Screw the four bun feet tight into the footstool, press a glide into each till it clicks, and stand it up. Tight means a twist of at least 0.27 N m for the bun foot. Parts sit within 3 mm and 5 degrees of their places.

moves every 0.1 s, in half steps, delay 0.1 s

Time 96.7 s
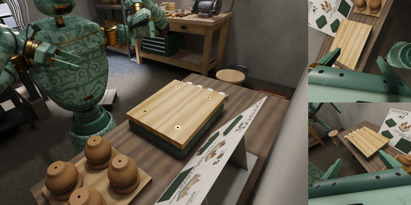C536 R426563406582552524532493405110e342583357 L483563457510584446419538544110e507564533

hold
R505500485503504505500 L513504494499492504500
R513502460504512512500 L532514485499478510500
R518506428508524521500 L559528475499464516500
R515514397510538528500 L583540466494450523500
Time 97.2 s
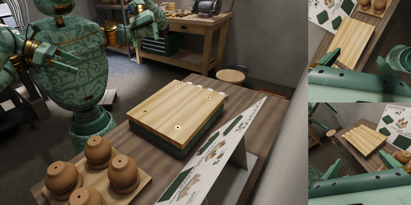C536 R428564400580557520526497403110e342581356 L488565455512584447412534534110e507565533

R503522381507550530500 L595548466491442527500
R488530378503556528500 L599552469489442528500
R472538379501560523500 L595554473487444525500
R464544381499560521500 L590554475486446523500
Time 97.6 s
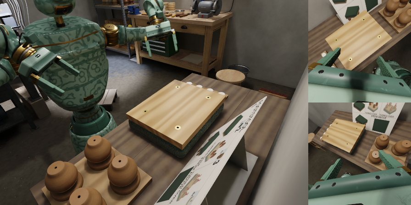C536 R427571371567574491483504402110e334572355 L511578447517583447401512488110e506574534

R460544386500558519500 L574544480487456519500
R462542393501556517500 L551528487490470511500e497532491
R468532412502546513500 L527514494494482504500e497520495
R480518441501530509500 L509506499497492501500
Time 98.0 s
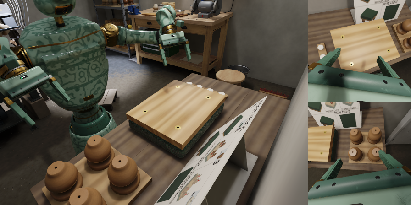C536 R419580348549581469446501416110e329570356 L523585443521582446407500464110e506580533

R488508467501516504500
R496504488499506502500
hold
R499498502
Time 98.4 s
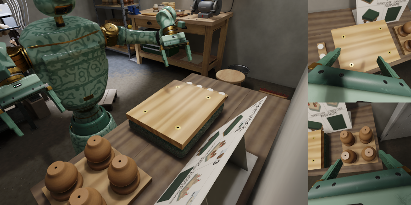C536 R417582344545583466440500420110e329570356 L523585443522582446407500463110e506580533

hold
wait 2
R499498502 L499496502
hold
hold
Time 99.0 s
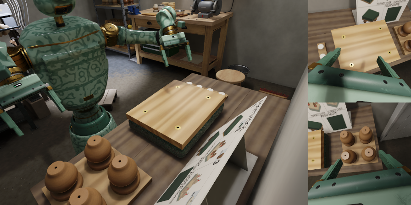C536 R417581344545582466440500420110e329569356 L523585443522582446407500463110e506580533

hold
B501501500
B503505502
R500498500 B506509503
B509514504
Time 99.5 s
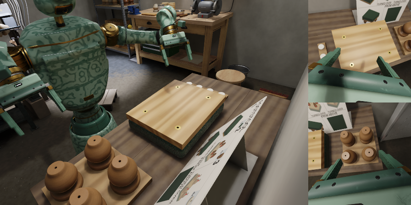C536 R419581344546582466440500420110e332569356 L525585444522582446407500463110e508580534

B512518506
B515522508
B518526509
B520529510
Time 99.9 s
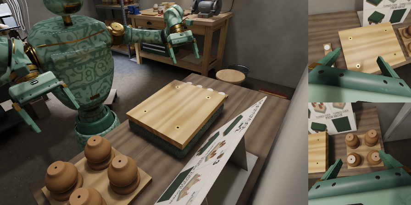C536 R432581347546582467442500418110e346569357 L536585449523582447408500461110e518580539

B521532511
B522534511
B523535511
B524536512
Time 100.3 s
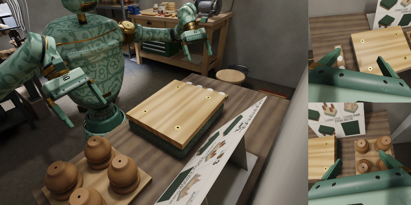C536 R454581351547582469445500417110e368569359 L554585457525582448409500458110e534580546

B524537512
B524537512
B523535512
B522533511
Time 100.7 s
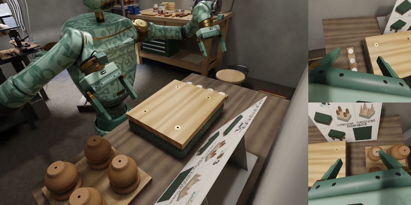C536 R479581358548582470448500415110e392569362 L575585467527582449411500454110e551580555

B521531510
B519529510
B517526509
B515522507
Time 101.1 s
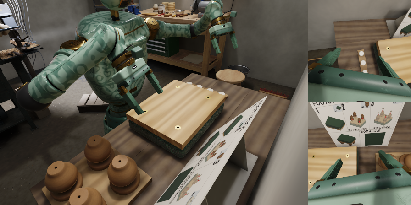C536 R499581363549583472451500413110e411569365 L591585475528582449412500452110e564580563

B512517506
B509513505
B506509503
hold
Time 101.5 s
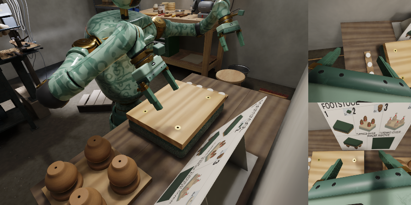C536 R509581367550582473452500412110e420569366 L600585480529582450413500450110e570580567

hold
hold
hold
hold
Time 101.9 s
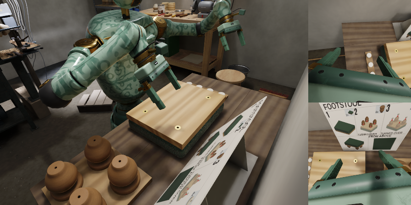C536 R510581367550582473452500412110e420569366 L600585480529582450413500450110e571580567

R482510486504506506500
R460524468511514512500
R440538453517520518500
R423548441522526522500
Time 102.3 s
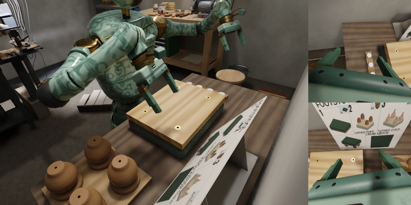C536 R504585362543587474446502416110e415569366 L601585480529582450413500450110e571580567

R416550434523530525500
R416550434525530527500
R416548434525530527500
R418546437523528526500
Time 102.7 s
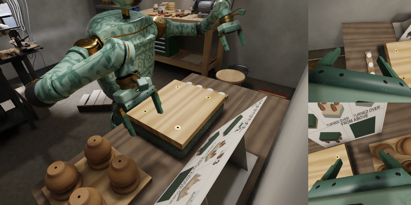C536 R486596348521597485428505430110e407569367 L600585480529582450413500450110e570580567

R426540444520526523500
R440530453517522518500
R456520467512516515500
R473512480505510510500
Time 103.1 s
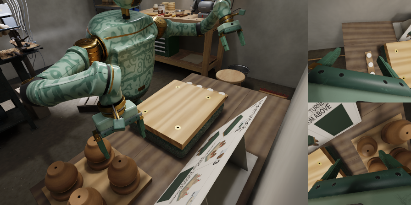C536 R470605336504600498416502445110e405568368 L600585480529582450413500450110e571580567

R487506489503506505500
R493502496
hold
hold
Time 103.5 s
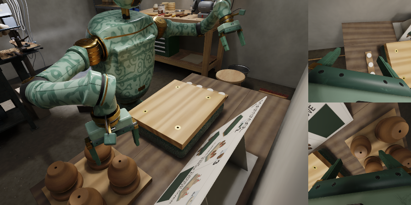C536 R467606334500600500414501449110e405568368 L601585480529582450413500450110e571580567

hold
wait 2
R498522499
R497548501
R496574501
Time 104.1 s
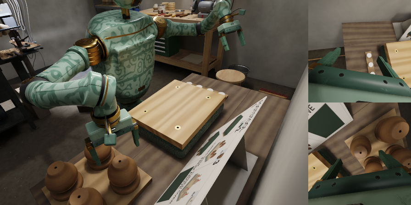C536 R467610334500600500414500448110e404570368 L601585480529582450413500450110e571580567

R496590501500500500500
R496586501
R500568500
R500544500
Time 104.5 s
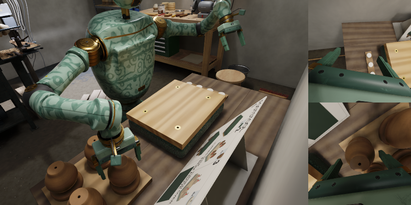C536 R466628335500600500414500448110e403577369 L600585480529582450413500450110e571580567

R499528502
R499514502
hold
R500498500
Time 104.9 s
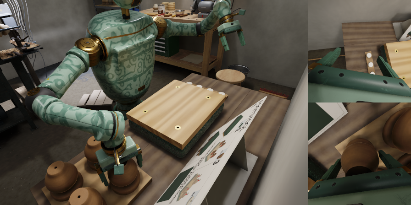C536 R466633335500600500414500448110e403578369 L600585480529582450413500450110e571580567

hold
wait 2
R500498500500500500460
R498498499500500500460
R497500501500500500460
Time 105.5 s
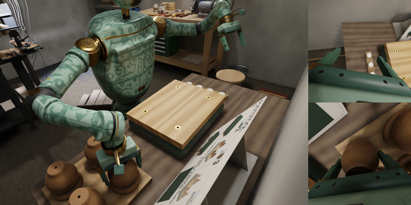C536 R467633334500600500414500448097e403578369 L601585480529582450413500450110e571580567

R499500502500500500490
R499496502500500500490
R499490502500500500490
R500474500
R498454499500496500500
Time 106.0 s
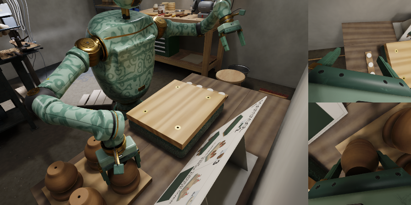C536 R467631334500600500414500448097e403577369 L601585480529582450413500450110e571580567

R497426501500482500500
R497396501500464500500
R506382508500450500500
R518382521500442500500
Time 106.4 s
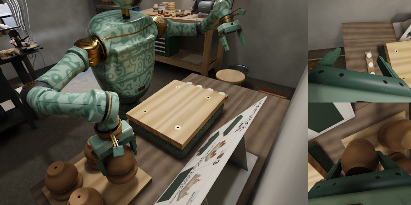C536 R467611335500600500430500429097e404569368 L600585480529582450413500450110e571580567

R541406543500442500500
R564444567498444499500
R577474585497448501500
R582492588500454500500
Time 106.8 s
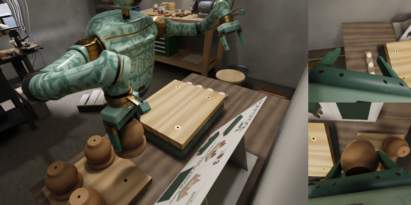C536 R480598348500600499465499406097e413563367 L601585480529582450413500450110e571580567

R584500589502456501500
R584502589500456500500
R584502591501458498500e585508505
R584502591501458498500
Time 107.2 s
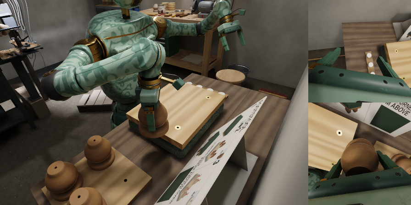C536 R499599367500600500498500400097e430563366 L601585480529582450413500450110e571580567

R584504589500458500500
R586504590500456500500
R584504589501456498500
R584502589501458498500
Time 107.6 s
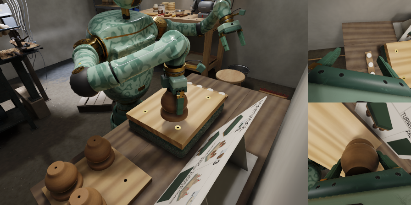C536 R518600386499600500531500405097e450562371 L601585480529582450413500450110e571580567

R584502589501458498500
R586502590501458498500e593500556
R580502583501460498500
R569502571501466498500
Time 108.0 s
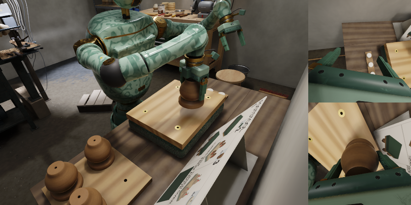C536 R535601403499600500556501417097e466561380 L601585480529582450413500450110e571580567

R553500556501474498500
R536500537501482498500
R520498521501490498500
R510498509501496498500
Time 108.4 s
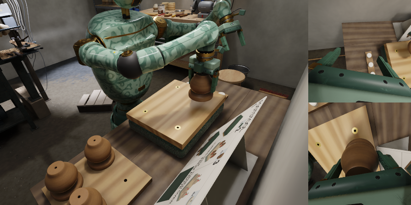C536 R545602414499600500570501429097e478560390 L601585480529582450413500450110e570580567

hold
hold
hold
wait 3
R509500511
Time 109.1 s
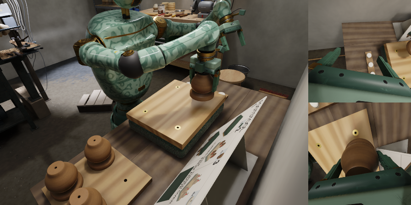C536 R546602414500600500571500429097e479560391 L601585480529582450413500450110e570580567

R521506526
R534514538498498499500
R540518545
R539520547
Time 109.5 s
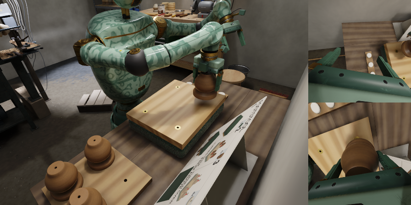C536 R553605422500600500571500430097e485561399 L601585480529582450413500450110e570580567

R532522538
R518518521
R506510508
hold
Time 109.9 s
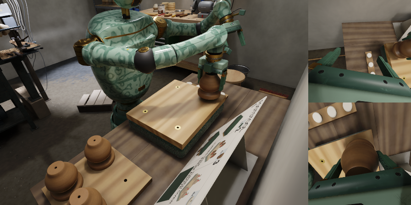C536 R558610427500600500571500430097e489563405 L601585480529582450413500450110e570580567

hold
hold
R498498499
R498502499
R497506501
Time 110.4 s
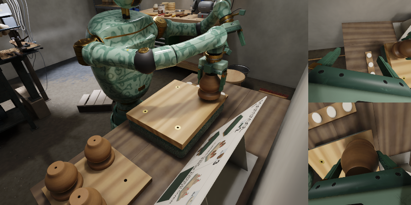C536 R558610427500600500571500430097e489563405 L601585480529582450413500450110e570580567

R497508501
R500508500
R500508500e502514501
R500508500
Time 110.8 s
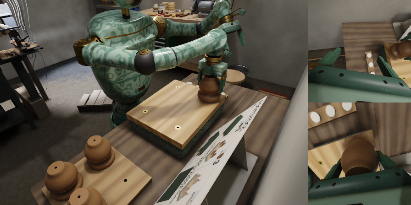C536 R558613427500600500571500430097e489566405 L601585480529582450413500450110e571580567

R500508500
R498506499
R498496499
hold
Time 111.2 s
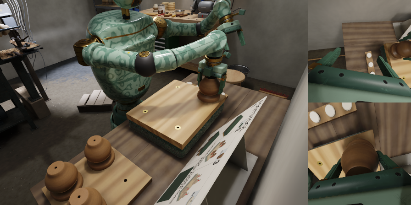C536 R558614427500600500571500430097e489566405 L601585480529582450413500450110e571580567

hold
hold
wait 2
R500498500498502499514
hold
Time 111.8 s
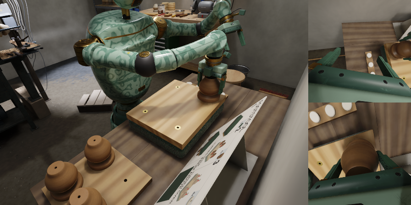C536 R558614427500600500571500430099e489566405 L601585480529582450413500450110e571580567

R498500499500500500500
hold
R500492500
R499480502500504500500
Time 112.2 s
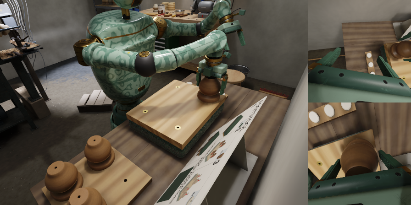C536 R558614427500600500571500430110e489566405 L601585480529582450413500450110e571580567

R497462501500508500500
R497438501500512500500
R492418493500520500500
R479404480500526500500
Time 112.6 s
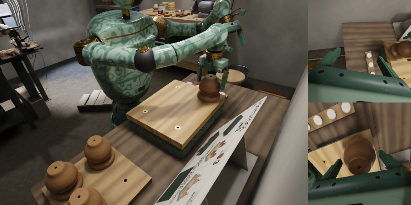C536 R557603427500600500565500424110e489558405 L601585480529582450413500450110e571580567

R457422458500530500500
R434460432500530500500e447490426
R419490414500528500500e429512409
R414504410499526502500e423516415
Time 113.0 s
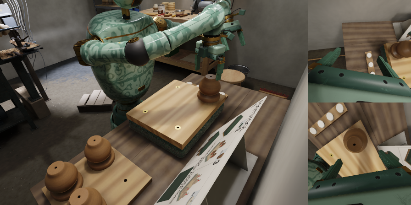C536 R547590415501600500547500412110e478554391 L601585480529582450413500450110e571580567

R414508410499526502500e419518425
R416514411501526503500
R416518411501526503500
R416520411499526502500
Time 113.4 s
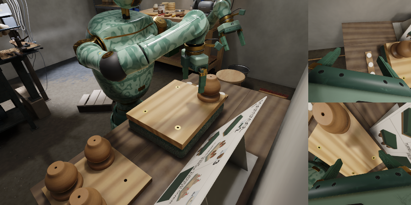C536 R530592399501600500531500405110e464557379 L601585481529582450413500450110e571580567

R416520411499526502500
R416520411499526502500
R416522411500526500500e408522472
R415520413500526500500e412522479
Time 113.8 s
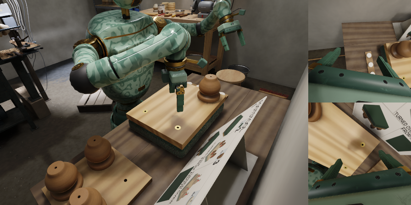C536 R510596377501600500509499400110e438562368 L601585480529582450413500450110e571580567

R417520414501526503500
R417518414501526503500
R418520412499526502500
R418518412498526499500
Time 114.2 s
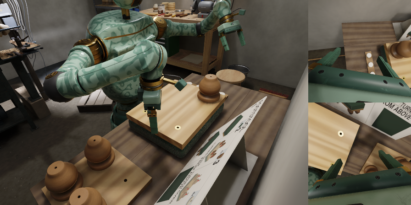C536 R491601358500600500489500401110e420564366 L601585480529582450413500450110e571580567

R418518412500528500500
R419518414500526500500
R419518414497526501500
R418518412497526501500
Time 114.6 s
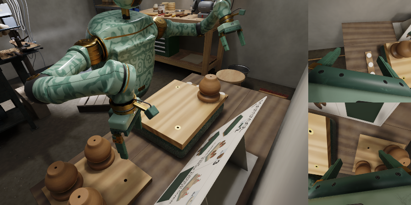C536 R475604341500600501471501404110e410565367 L600585480529582450413500450110e571580567

R418518412500526500500
R419518412500526500500
R424518416497524501500
R435516428497522501500
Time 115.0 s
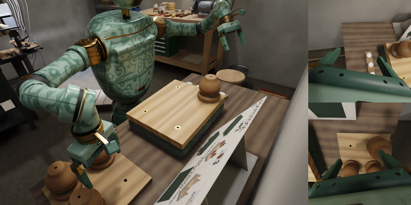C536 R454609319500600501451501413110e403566368 L600585480529582450413500450110e571580567

R451510446498516499500
R466506463498510499500
R482502479497506501500
R492500491
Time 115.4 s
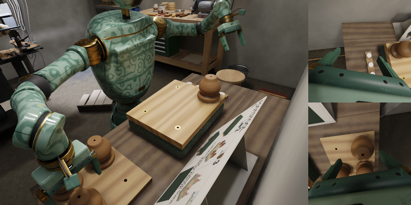C536 R445611309500600500442501419110e403566368 L600585480529582450413500450110e571580567

R499500497
R500500500500502500500
hold
R500498500500500500500
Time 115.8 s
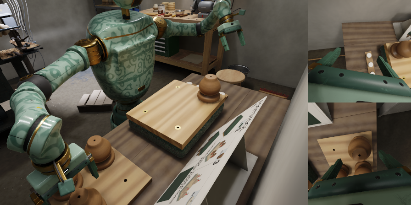C536 R444612308500600500440500420110e404566368 L600585480529582450413500450110e571580567

hold
hold
hold
R499518502
R499540502
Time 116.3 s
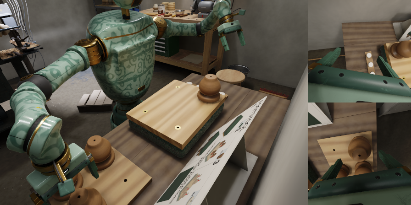C536 R444613308500600500440500420110e404566368 L601585480529582450413500450110e571580567

R497556501
R497566501
R499564502
R502554501
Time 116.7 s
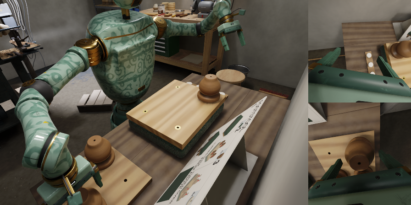C536 R443627308499600500441500420110e403572368 L600585480529582450413500450110e571580567

R500536500
R500522500
R499510502
hold
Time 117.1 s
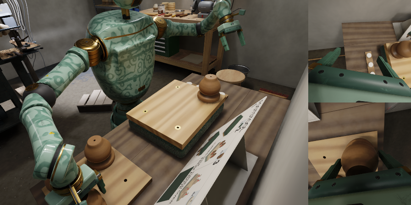C536 R444633308499600500441500420110e404574369 L600585480529582450413500450110e571580567

hold
R498498499
R498500499501500498460
R500500500501500498460
R499498502500500500460
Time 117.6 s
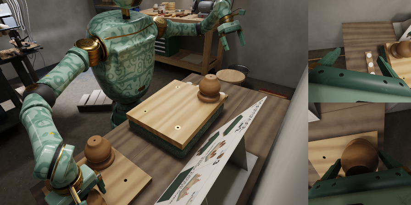C536 R443633308500600500441500420097e404574369 L601585480529582450413500450110e571580567

R499498502500500500490
R498498499500500500490 L498500499
R498492499500500500490 L495500496501498503500
R499484502 L491500489501494503500
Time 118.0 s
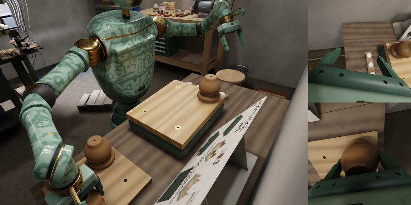C536 R443633308500600500441500420096e404574369 L600585480529582450413500450110e571580566

R499466502500498500500 L482502479504488506500
R499444502500492500500 L475504468505482510500
R500414500498476499500 L466506457506476513500
R501390503497460501500 L459506451508474515500e521474435
